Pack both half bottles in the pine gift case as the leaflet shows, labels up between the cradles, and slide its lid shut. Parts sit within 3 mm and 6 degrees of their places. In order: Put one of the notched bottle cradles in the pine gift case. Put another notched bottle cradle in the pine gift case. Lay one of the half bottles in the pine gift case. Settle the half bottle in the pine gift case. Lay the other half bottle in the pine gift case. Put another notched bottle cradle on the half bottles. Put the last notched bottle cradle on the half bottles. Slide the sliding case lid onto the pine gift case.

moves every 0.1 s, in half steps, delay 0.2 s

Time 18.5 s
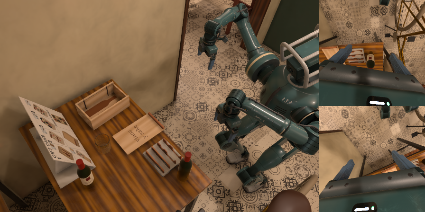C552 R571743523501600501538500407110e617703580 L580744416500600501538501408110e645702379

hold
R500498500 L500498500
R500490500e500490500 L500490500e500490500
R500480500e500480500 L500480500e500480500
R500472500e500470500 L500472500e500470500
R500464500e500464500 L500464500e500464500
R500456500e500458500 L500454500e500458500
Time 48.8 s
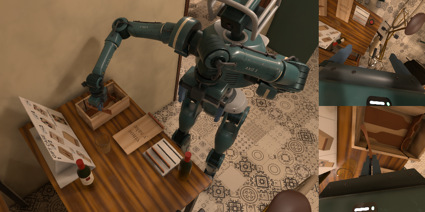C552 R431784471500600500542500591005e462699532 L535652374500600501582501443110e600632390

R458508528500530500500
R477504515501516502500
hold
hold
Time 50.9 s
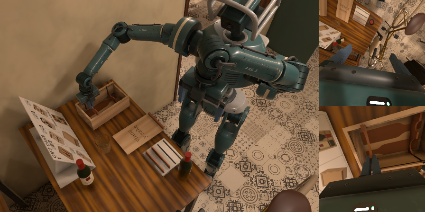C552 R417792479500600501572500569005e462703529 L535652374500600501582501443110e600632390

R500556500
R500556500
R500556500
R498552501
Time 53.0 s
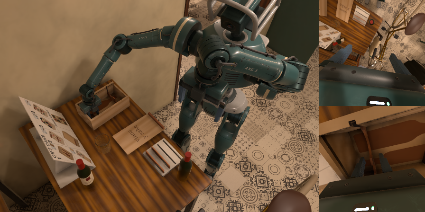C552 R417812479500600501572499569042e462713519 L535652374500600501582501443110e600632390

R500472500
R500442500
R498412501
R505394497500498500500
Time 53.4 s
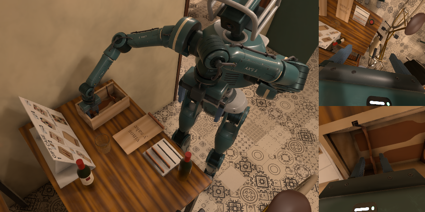C552 R417808479500600501572499569042e462712520 L535652374500600501582501443110e600632390

R533402477500490500500
R564422455500482500500
R586442440499476498500
R596454434499472498500
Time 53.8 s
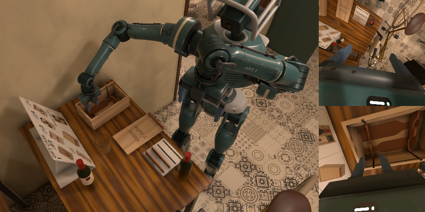C552 R422788476499600501569500573042e462701529 L535652374500600501582501443110e600632390

R599462431500470500500
R600466430502468499500
R600466430501466497500
R600466432499464498500
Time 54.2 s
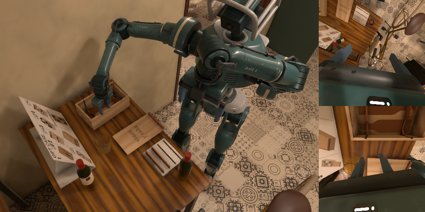C552 R443778461499600501552500585042e462698530 L535652374500600501582501443110e600632390

R600466432500462500500e488508450
R599466431500462500500e488512438
R599466431499462498500e492520429
R600468432501462497500e495520418
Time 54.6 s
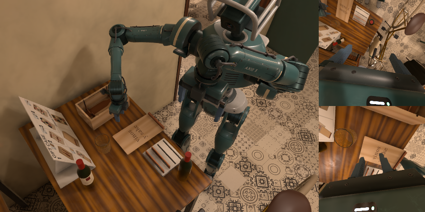C552 R464770446499600500527500596042e459701522 L535652374500600501582501443110e600632390

R600466432502460499500
R600466432500460500500
R600466432499462498500
R599466431499462498500
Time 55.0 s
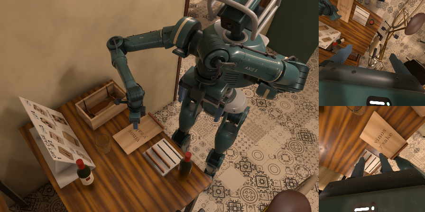C552 R486763432499600501497499600042e458705504 L535652374500600501582501443110e600632390

R599466431500462500500
R600466432500464500500
R600466432500466500500e546486389
R600468432500468500500
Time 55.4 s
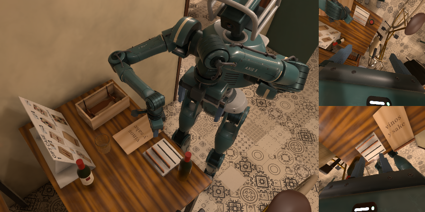C552 R507755417499600500469500595042e463707480 L535652374500600501582501443110e600632390

R600468432499470498500
R598472433499472498500
R591482437499476498500
R578496447500482500500
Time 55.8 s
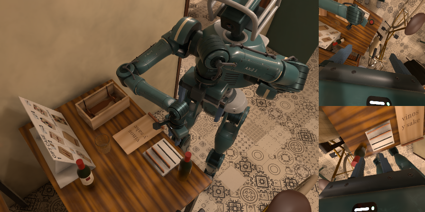C552 R529748402500600501448499585042e475704457 L535652374500600501582501443110e600632390

R548518466498490501500
R521534484497494499500
R504528495
hold
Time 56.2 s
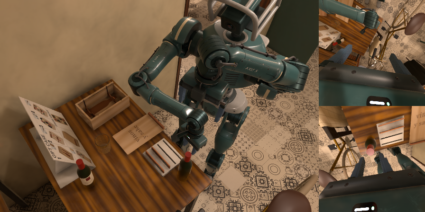C552 R543749392499600500438499578042e488702443 L535652374500600501582501443110e600632390

hold
hold
R499524498
R500546496
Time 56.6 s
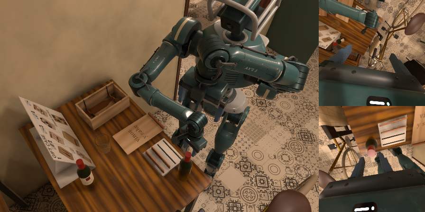C552 R543752392500600500437500578042e489704443 L535652374500600501582501443110e600632390

R501556497
R499554498
R499546498
R499532498
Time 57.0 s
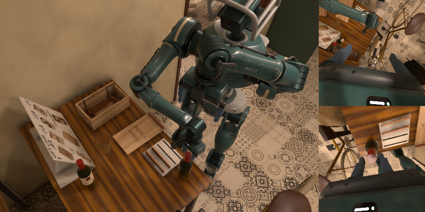C552 R543761391500600500437500578042e489708444 L535652374500600501582501443110e600632390

R502516499
R500506500
hold
hold
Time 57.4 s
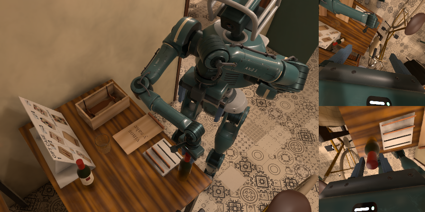C552 R543767391500600500437500578042e490711445 L535652374500600501582501443110e600632390

R500500500500500500460
R500500500500500500460
R500500500500500500463
hold
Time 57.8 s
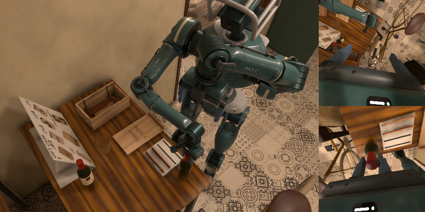C552 R543767391500600500437500578033e490711445 L535652374500600501582501443110e600632390

R502494499
R502470499
R500440500
R496406505
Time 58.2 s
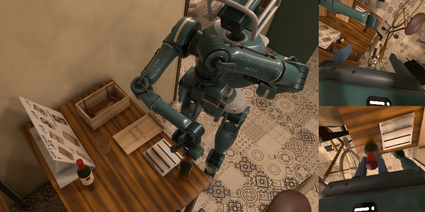C552 R543767391500600500437500578027e490711445 L535652374500600501582501443110e600632390

R490386515
R476384530e464442513
R459396549498498501500e446426530
R443420569e429420554
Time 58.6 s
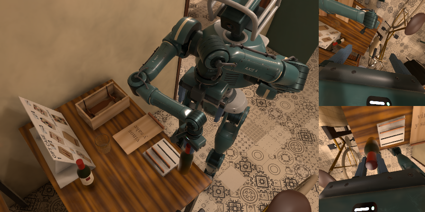C552 R541747393500600500437500578027e488703444 L535652374500600501582501443110e600632390

R431444585500498500500e423446575
R424468593e427476590
R422484597501498502500e432494600
R420494598501496502500e436502614
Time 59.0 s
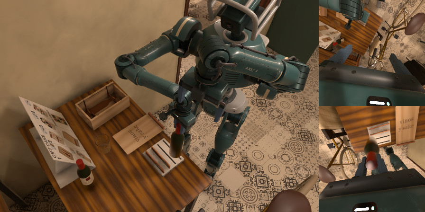C552 R528732409500600500436500577027e474689455 L535652374500600501582501443110e601632390

R420496598e447500622
R421498600e456502633
R422498597500498500500e468500642
R420498598e483494649
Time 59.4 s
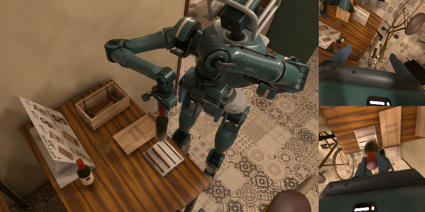C552 R511731430500600500435500576027e460689479 L535652374500600501582501443110e601632390

R420498598500498500500
R420498598
R420498598503498501500
R422496597501498502500
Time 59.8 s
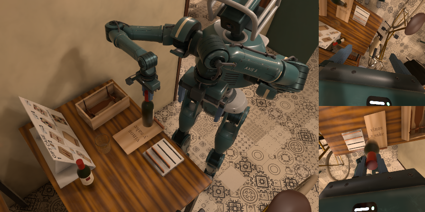C552 R494731451501600499434501575027e456688511 L535652374500600501582501443110e600632390

R422498597501498502500
R422498597501498502500
R422500597
R423506596500498500500
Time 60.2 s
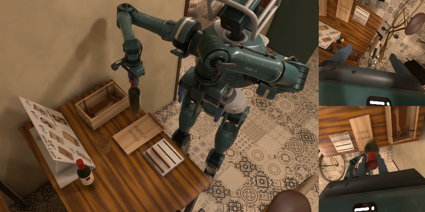C552 R477731472500600500432500574027e466685543 L535652374500600501582501443110e600632390

R424512593
R433518584501498502500e556488546
R445522570e540496530
R459520553
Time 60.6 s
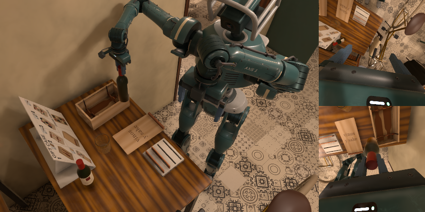C552 R460734492500600499432501573027e483681563 L535652374500600501582501443110e600632390

R468512537
R484504520
hold
R502496499
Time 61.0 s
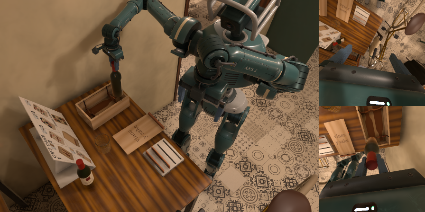C552 R452738503500600500431500573027e490679568 L535652374500600501582501443110e600632390

hold
hold
hold
R502494499
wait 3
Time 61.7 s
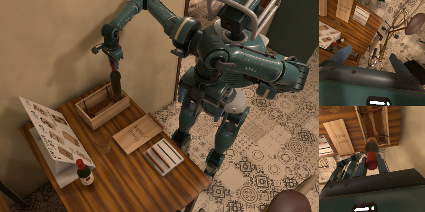C552 R452738503500600500431500573027e490679568 L535652374500600501582501443110e601632390

R502518499
R504540500
R506550503
R506550506
R508552507
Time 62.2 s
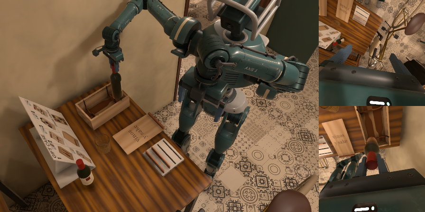C552 R452743503500600500431500573027e490679568 L535652374500600501582501443110e601632390

R507550505e492506493
R504544503
R499534498
R485518486
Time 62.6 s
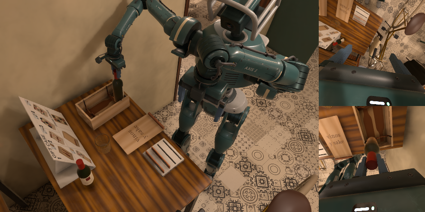C552 R454755504500600500431500572027e489679567 L535652374500600501582501443110e601632389

R471504468
R458504457
R452510451498498501500
R449514451
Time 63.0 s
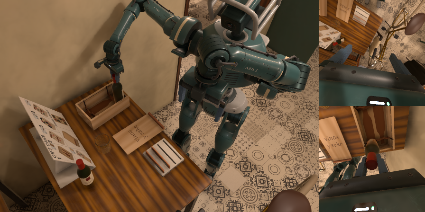C552 R450760501500600501431500573028e484680563 L535652374499600501582501443110e601632389

R449518451
R449524451
R452528451
R454532455
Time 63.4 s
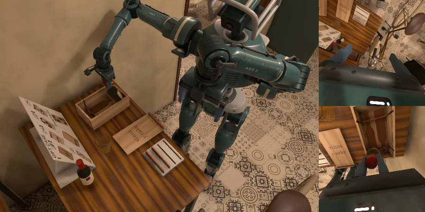C552 R440763491501600501431500572027e473684553 L535652374500600501582501443110e601632389

R458538457
R460544461499500498500
R463546463504500495500
R469548469508502491500
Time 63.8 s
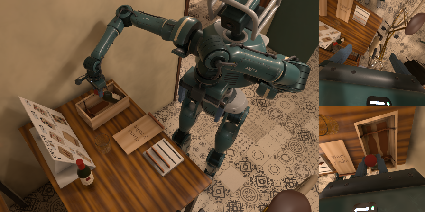C552 R430770482501600501431500572027e465689541 L535652374500600501582501443110e601632389

R474552474513502486500
R480554481518500479500
R486554487521500477500
R491548492519502480500
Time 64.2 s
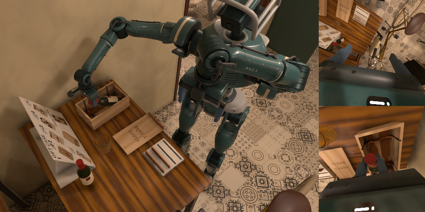C552 R422780475509599509431499572027e459696524 L535652374500600501582501443110e601632389

R494534494514500488500
R498520497508500493500
R499508498
hold
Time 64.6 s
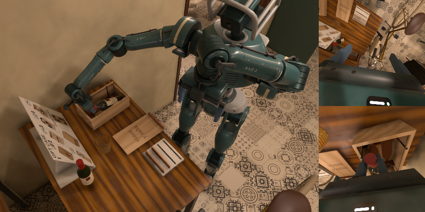C552 R420791472524594523430500572027e458705503 L535652374500600501582501443110e601632389

hold
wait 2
R498500501
hold
hold
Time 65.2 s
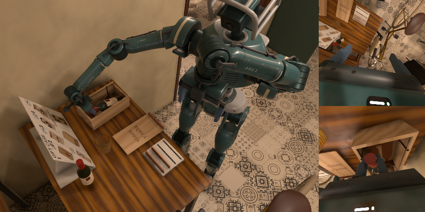C552 R420792472525594525430500572027e459707501 L535652374500600501582501443110e601632389

hold
R497506499486500515500
R496512500471500530500
R493516499465502536500
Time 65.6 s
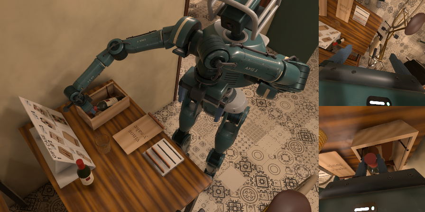C552 R420792473525594524431500572027e459707501 L535652374500600501582501443110e601632389

R493522495465502536500
R493528492469500534500
R494536494478498526500
R494544497500500509500e497514479
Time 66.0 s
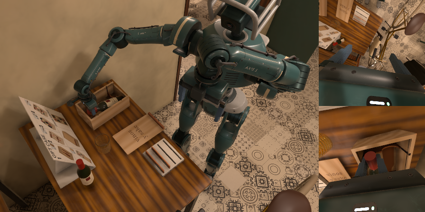C552 R419796472502600503431499573027e459702520 L535652374500600501582501443110e601632389

R496550497519502494500
R497548499523500487500
R501542502518500487500
R502524503
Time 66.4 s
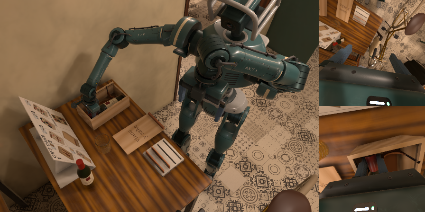C552 R418805471495600501431496573027e459705517 L535652374500600501582501443110e601632390

R504508503502500499500
hold
R501500502
hold
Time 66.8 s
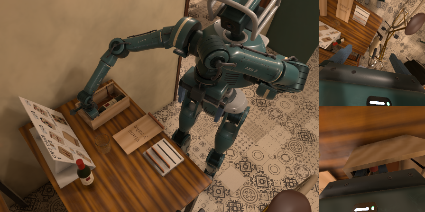C552 R418811471501600510431494572027e460710508 L535652374500600501582501443110e600632390

R501500502500500500510
R501500502500500500508
hold
hold
R500500500499500498500
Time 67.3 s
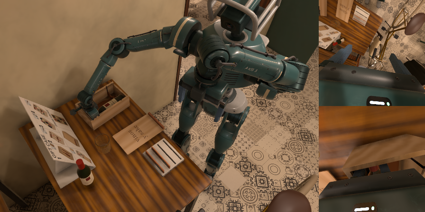C552 R418811471501600510431494572035e460710508 L535652374500600501582501443110e600632390

R499500498494500494500
R501500497487500489500
R502500499482500485500
R502500499481500483500
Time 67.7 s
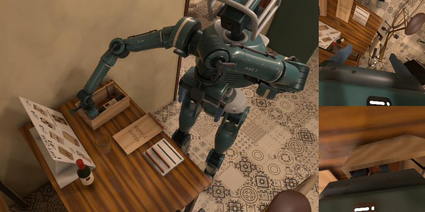C552 R418811471504600507431498572035e460711508 L535652374500600501582501443110e600632390

R501500497484500484500
R502500499488500486500
R502500499493500492500
hold
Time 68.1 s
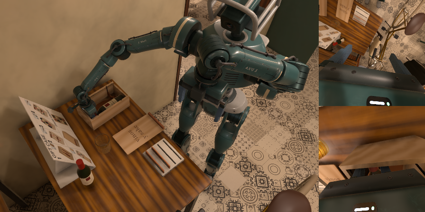C552 R419811471516599494432516572035e461713509 L535652374500600501582501443110e600632390

hold
R500500500500500500500
R500500500500500500465
hold
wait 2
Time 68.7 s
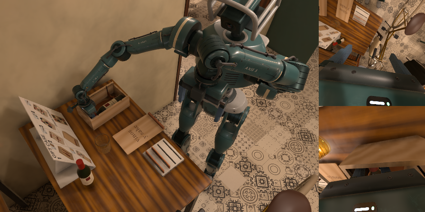C552 R419811471518598492432518571035e461714508 L535652374500600501582501443110e600632390

R498500501501500502500
R499500503509500508500
R500498504516500516500
R501498506520500519500
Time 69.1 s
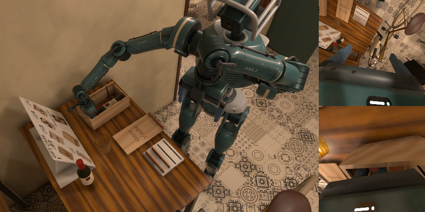C552 R419811471518598492432518571027e461714508 L535652374500600501582501443110e601632390

R501498506519500517500
R500498504510500510500
hold
R500498500
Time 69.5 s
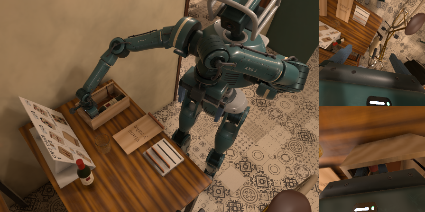C552 R419811472505600505431500572027e460711510 L535652374500600501582501443110e600632390

hold
R500498500501498502510
R500498500501498502508
R500498500500500500500
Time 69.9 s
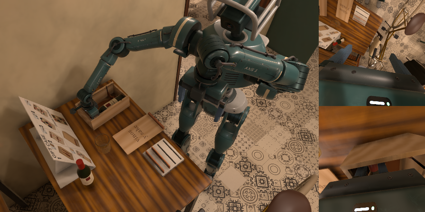C552 R419810472504600506431498572027e460710510 L535652374500600501582501443110e600632390

hold
hold
hold
R500496500
